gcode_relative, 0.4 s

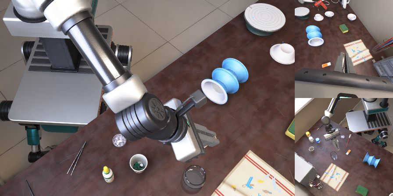R 451 546 212, -21 62 -75, 95 32 0, 9. Camera 737 397 848, -53 -2 -85, -6 100 1

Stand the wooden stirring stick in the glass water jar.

G91 G1 X31.9 Y0.9 Z-1.0 A4.0 B1.2 C-1.8 S0.0
